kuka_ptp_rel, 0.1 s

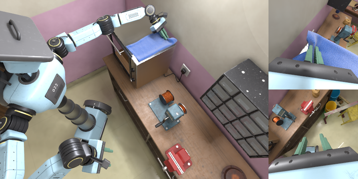R joints 112 52 -85 101 -88 92 -137, 498 -257 1319, 41 5 -91, 13 -99 0, 43. L joints 85 53 -64 28 108 -68 -58, 627 575 1200, 68 -32 -66, -43 -90 -1, 8. Torso joints 416. Camera 619 -243 2037, -12 41 -91, 97 24 -2

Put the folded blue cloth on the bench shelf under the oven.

L: GRIP(4.2)
